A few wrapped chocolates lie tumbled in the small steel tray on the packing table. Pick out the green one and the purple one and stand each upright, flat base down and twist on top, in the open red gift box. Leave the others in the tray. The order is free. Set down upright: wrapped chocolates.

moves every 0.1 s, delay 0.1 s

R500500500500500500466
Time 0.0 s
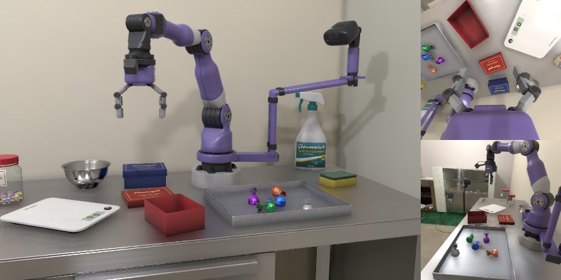C509 R456525490500600500400500498082

R507504502500504500500
R518510506500509500500
R529516511500514500500
R538520514500517500500
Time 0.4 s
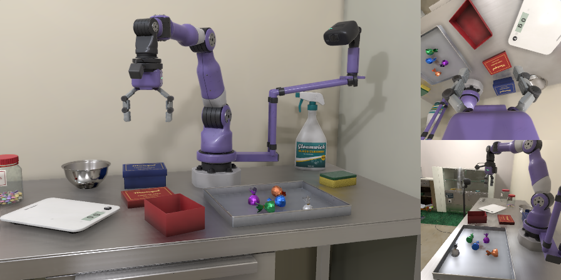C509 R462528492500600500400500508079

R543522515500519499500
R545523516500519499500
R545524516500519499500
R544523516500520499500
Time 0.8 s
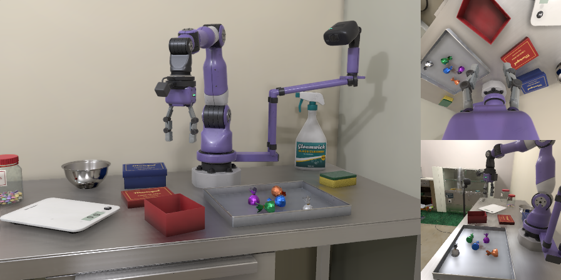C509 R481538499499600500407499536048

R542522515500520499500
R540521514500519498500
R538520513501519498500
R536520512501519499500
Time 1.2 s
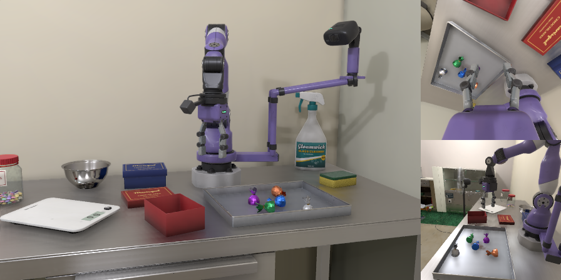C509 R499548505499600500421499562048

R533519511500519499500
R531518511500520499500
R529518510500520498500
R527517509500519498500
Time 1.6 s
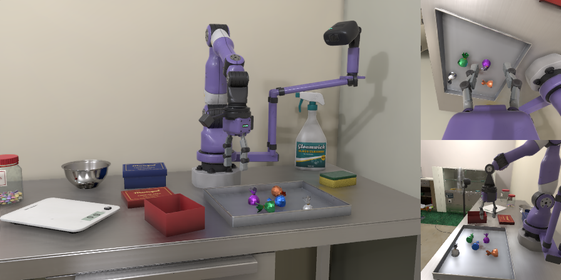C509 R513556510499600500443499582048

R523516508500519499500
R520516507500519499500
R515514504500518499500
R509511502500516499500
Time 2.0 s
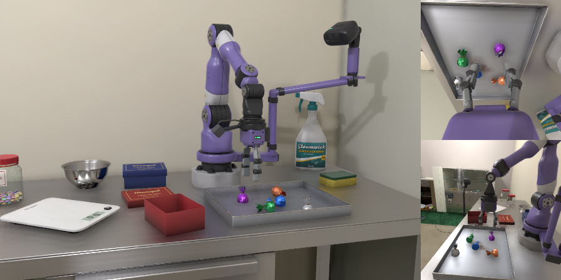C509 R522564514499600500468500595048

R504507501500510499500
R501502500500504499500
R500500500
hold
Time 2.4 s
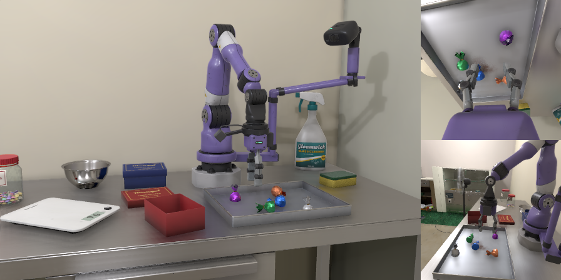C509 R524566514500600500481500598048

hold
R496499502501497499500
R489498506502494496500
R485497508503491493500
R484496508503488491500
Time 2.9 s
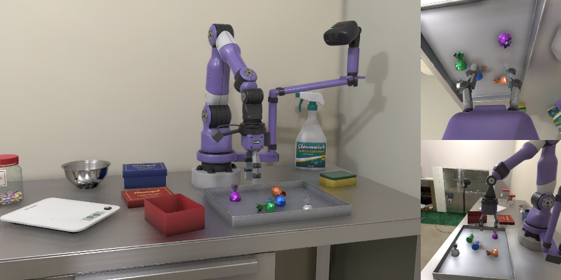C509 R521566515503600501477499597048

R484496508503487491500
R485497508504487491500
R488500508504488492500
R491505506503489493500
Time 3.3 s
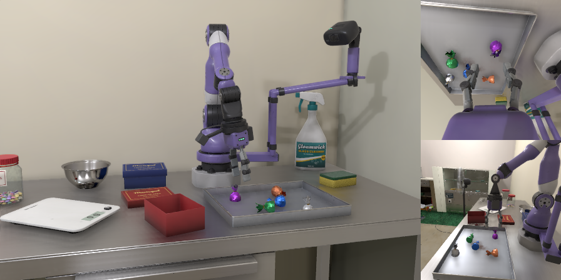C509 R514564519516598508458499591048

R494506504502493495500
hold
R500500500500499500500
hold
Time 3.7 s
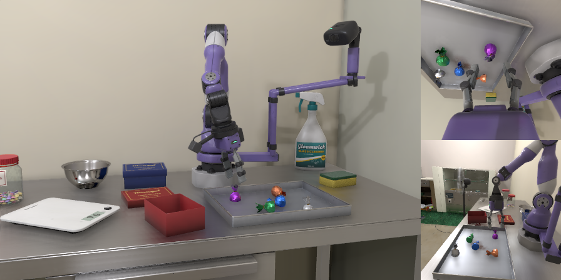C509 R512566521523596513449500586048

hold
R500508500
R501520500
R501524501
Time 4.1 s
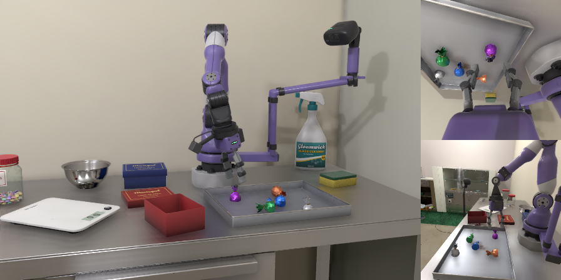C509 R512567521522597513448500586048

R501522501
R501517501
R500511501
R500505500
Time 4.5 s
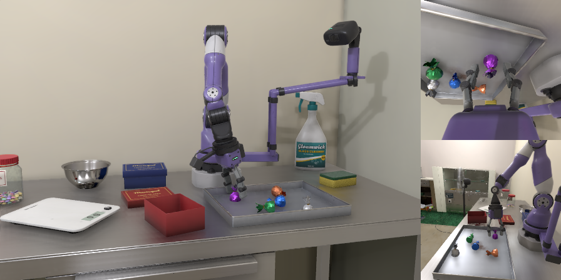C509 R512577521523596514448500585048

R500502500
hold
R500500500
R500500500500500500478
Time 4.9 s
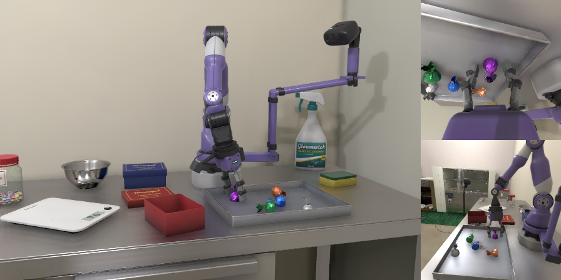C509 R512578521522597513448500586048

hold
hold
hold
hold
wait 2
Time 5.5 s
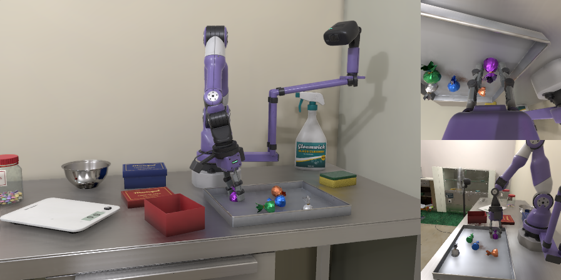C509 R512578521522597513448500586029

hold
R500491495500500500497
R498482489
R493476482
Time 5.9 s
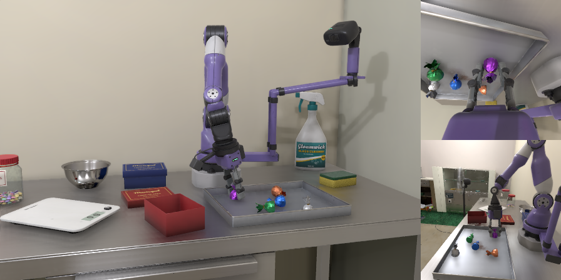C509 R512576520522597513448500585028

R487473475
R480473470
R473476467500501500500
R469481465
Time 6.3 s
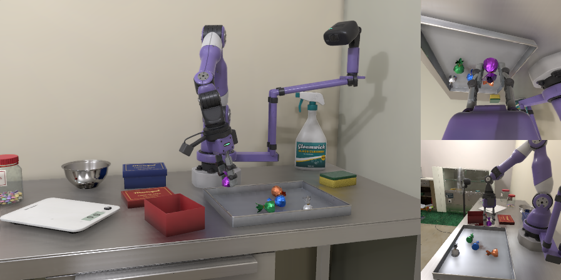C509 R505564509523596513448500586028

R467485464
R465489464
R464495465
R465503467
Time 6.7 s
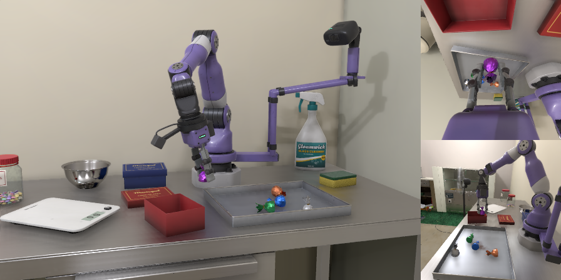C509 R490558493523596514449500586028

R468510470
R478516479
R489518489
R495512495
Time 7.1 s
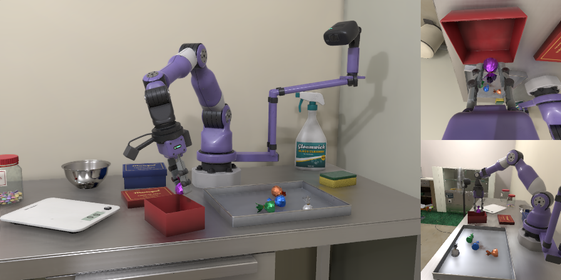C509 R479563482523596514449500586028

hold
R500500500500501501500
hold
hold
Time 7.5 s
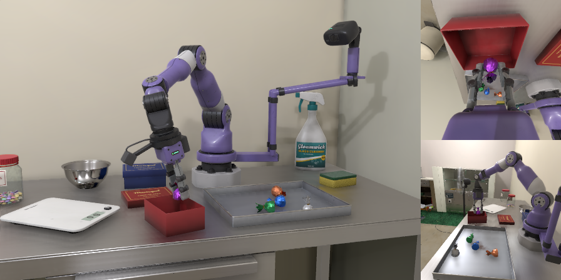C509 R478565482522597513450500586028

R499513499
R499525499
R499527500
R500523500
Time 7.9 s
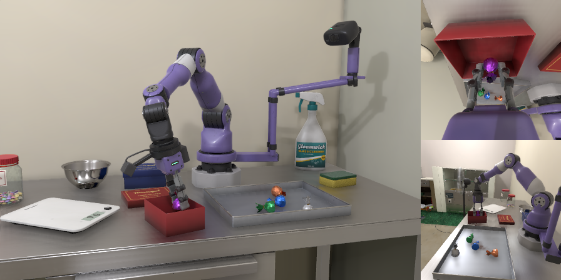C509 R478572482522596514450500586028

R500516500
R500509500
hold
hold
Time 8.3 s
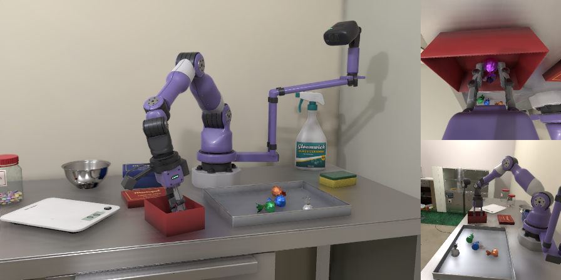C509 R478578482522597513450500586028

R500500500500500500520
hold
hold
hold
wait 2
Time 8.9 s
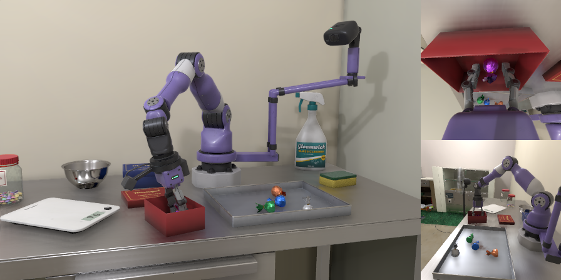C509 R478578482522597513450500586048

hold
hold
R500491500500500500487
R501481500
R504474501
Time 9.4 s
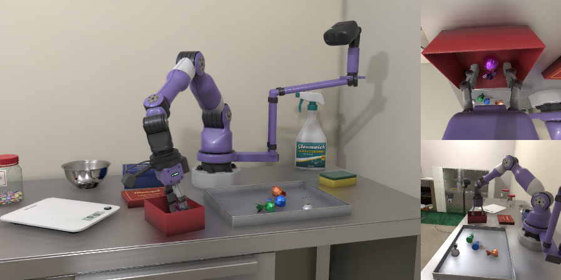C509 R478575482522597513450500586048

R509470502500500499500
R517471505501503495500
R524475508503506491500
R530482511504508488500
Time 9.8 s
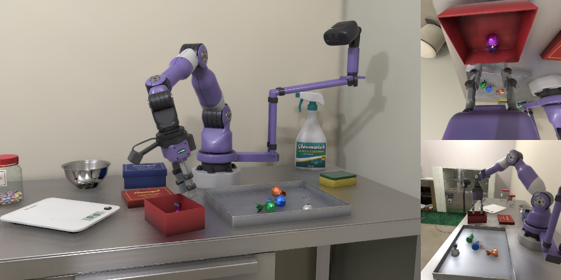C509 R484563483527595513452501588035

R534489512504509486500
R537494513505509485500
R537498513505509485500
R537501513505510484500
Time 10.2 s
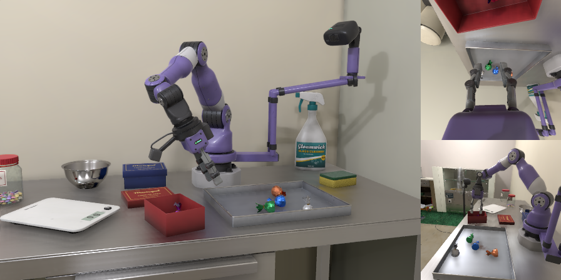C509 R499558488546588514465504593035

R537504512505510484500
R536507511504510485500
R534510511504510485500
R532513510504510485500
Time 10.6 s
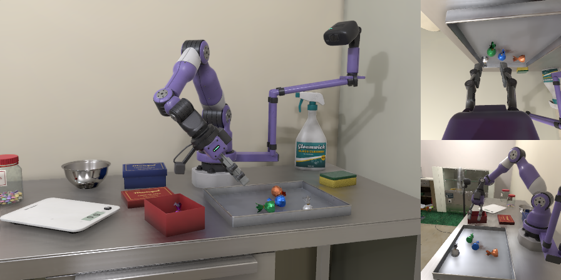C509 R515560493566574511480504598035

R528516508504510486500
R520517506504509487500
R512515503503507489500
R505508501502504494500
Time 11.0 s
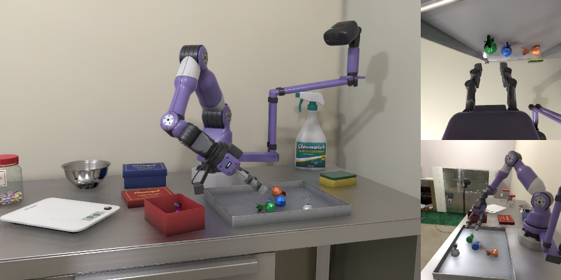C509 R525567496581559505494501600035

hold
hold
R504510500
R507520499500501500500
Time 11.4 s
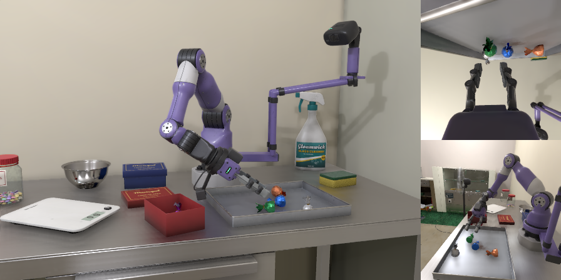C509 R526569496583556503496500600035

R507521499
R505517500
R503512500
R502507500
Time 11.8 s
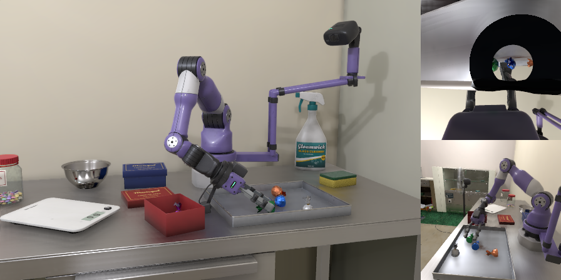C509 R529577496583556503497500600035

R501503500
hold
hold
R500500500500500500491
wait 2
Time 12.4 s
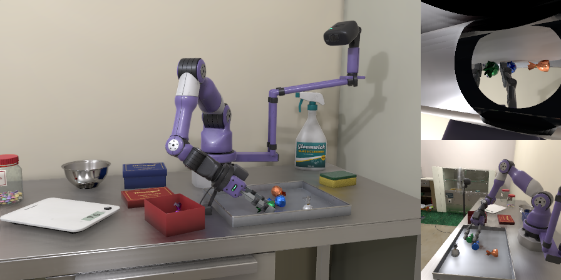C509 R529579496583556503497500600035

hold
hold
hold
hold
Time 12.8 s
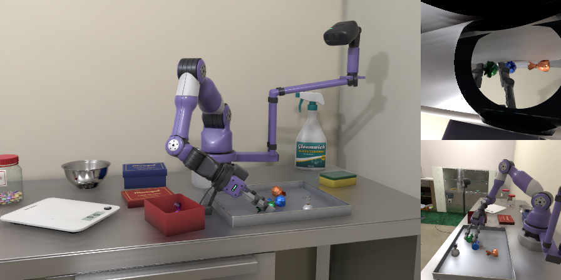C509 R529579496583556503497500600029

R500500500500500500496
hold
hold
R497492502498499505500
R494484503497497511500
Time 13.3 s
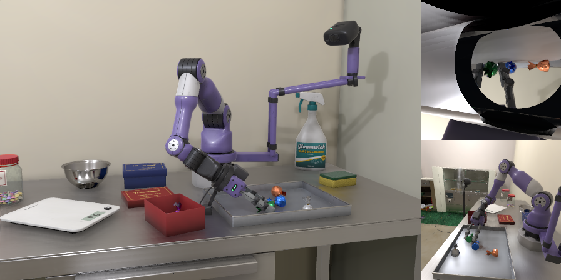C509 R529579496583556503497500600028

R490480502496496515500
R485479500495495516500
R480480497495495517500
R477482495496495517500
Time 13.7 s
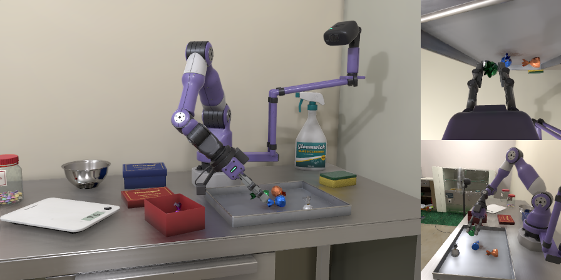C509 R525570497569572503491505599028

R475485493495496517500
R474487491495496517500
R473488491495495518500
R473489490495495518500
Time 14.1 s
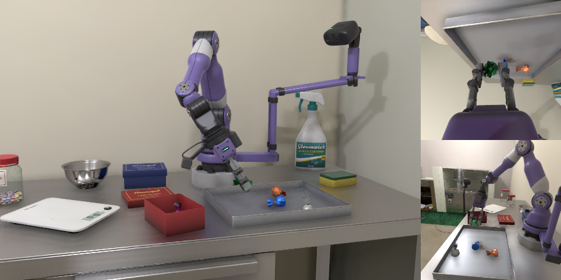C509 R514563494548587500483509598028

R473492490495495518500
R472493489495495518500
R472494489495496518500
R472495489495496518500
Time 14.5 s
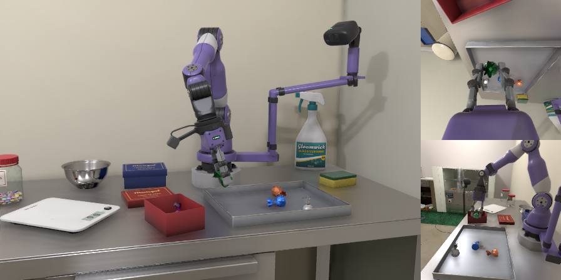C509 R502559490524597496473510596028

R472496488495495518500
R472497488495495518500
R471500488495495518500
R471501488495495519500
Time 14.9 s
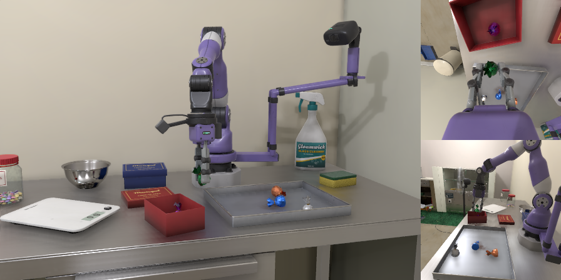C509 R489557485498599489464509593028

R472503488495495519500
R473506488495495518500
R475511489495495518500
R478514490495496518500
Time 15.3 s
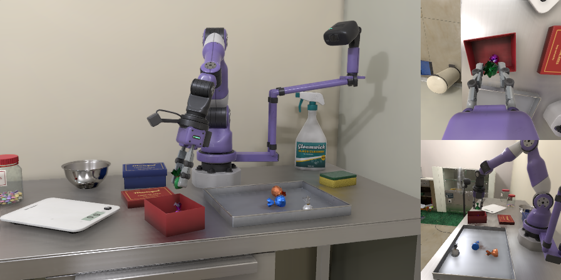C509 R477558480473594481456505590028

R486515493495496516500
R493514497496496513500
R498508499498498507500
R500503500499499502500
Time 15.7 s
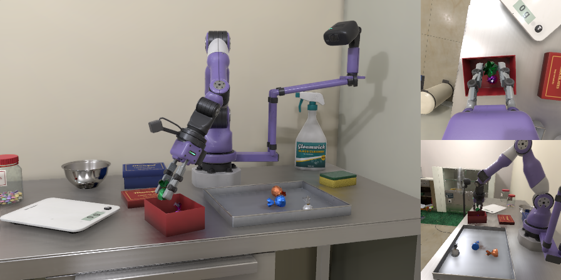C509 R470564477453584473450500587028

R500501500
R500500500500500500500
R500502500
R500513499
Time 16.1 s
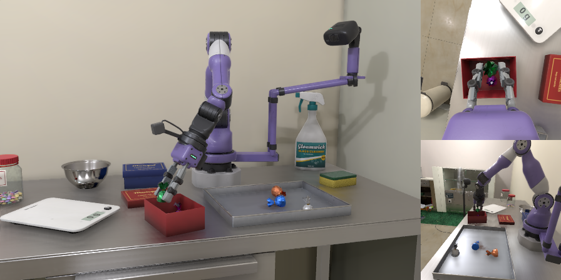C509 R470565477452583472449500586028

R499524499
R499527500
R500523501
R501515500
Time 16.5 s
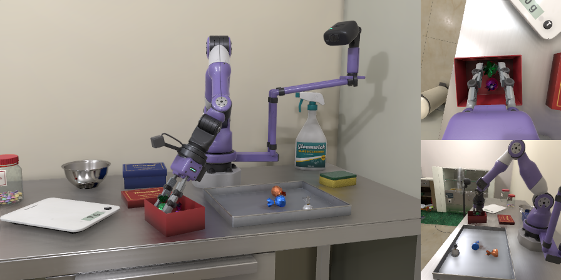C509 R470573477452583472450500586028

R501509500
R500504500
hold
hold
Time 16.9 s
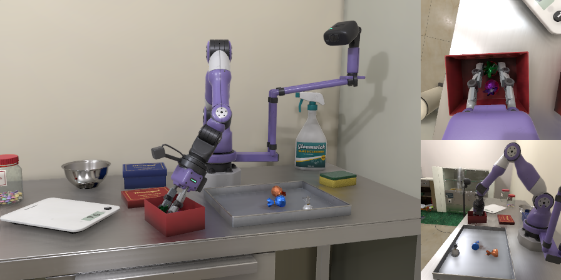C509 R470578477452583472449500586028

R500500500500500500519
hold
hold
hold
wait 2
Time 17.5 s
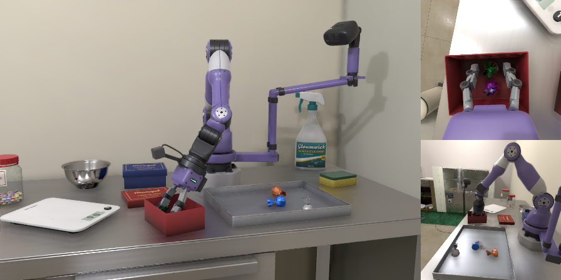C509 R470578477452583472449500586048

hold
hold
R500492500
R500481500
R501470502
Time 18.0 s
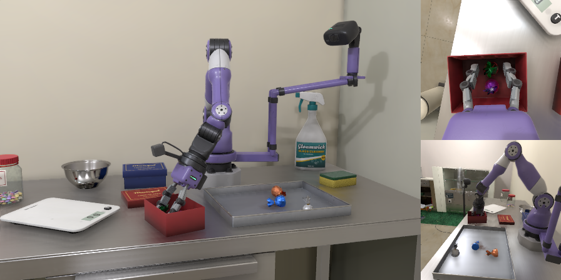C509 R470575477452583472449500586048

R502463504
R506462510
R510465516
R512473519
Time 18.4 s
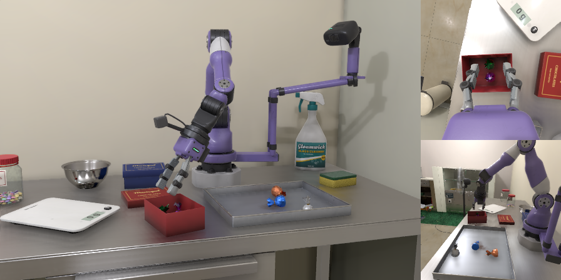C509 R472560480452583471449500586048

R511483518
R506492511
hold
hold
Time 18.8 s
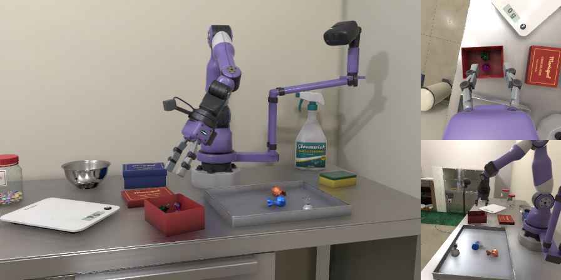C509 R476553486452583471449500586048

hold
hold
hold
hold
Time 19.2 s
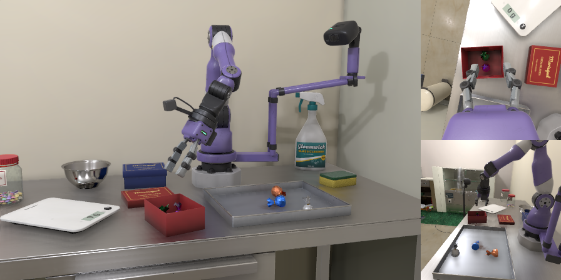C509 R476553486452583472449500586048

hold
hold
hold
hold
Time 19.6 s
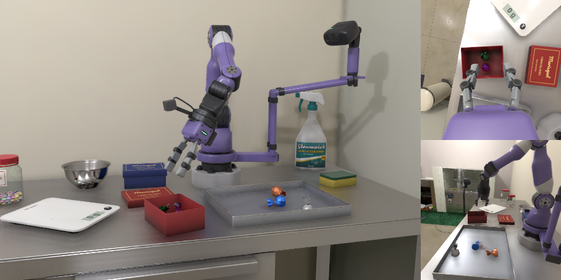C509 R476553486452583472449500586048

done
